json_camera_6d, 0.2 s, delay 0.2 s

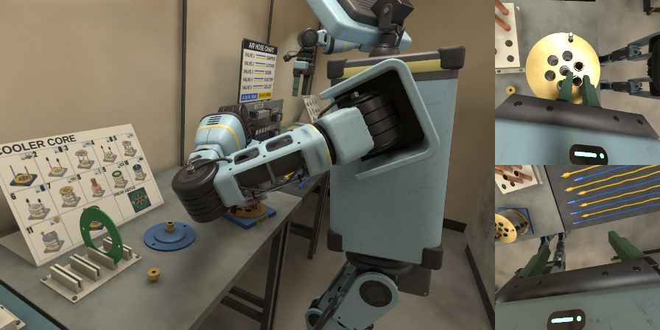R 217 -300 1207, -9 94 32, 46 -25 85, 110. L 15 18 942, 26 72 64, 73 28 -62, 17. Base. Camera 493, 9 -94 -32
{"right": {"position": [0.217, -0.300, 1.207], "rotation": [-0.885, -0.224, 0.408, 0.457, -0.251, 0.853], "gripper": 0.110}, "left": {"position": [0.015, 0.018, 0.942], "rotation": [0.630, -0.628, 0.457, 0.732, 0.284, -0.620], "gripper": 0.017}, "base": [0.000, 0.000, 0.000]}

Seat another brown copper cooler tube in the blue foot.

{"right": {"position": [0.217, -0.300, 1.207], "rotation": [-0.885, -0.224, 0.408, 0.457, -0.251, 0.853], "gripper": 0.110}, "left": {"position": [0.013, 0.029, 0.945], "rotation": [0.630, -0.626, 0.460, 0.732, 0.281, -0.620], "gripper": 0.009}, "base": [0.000, 0.000, 0.000]}
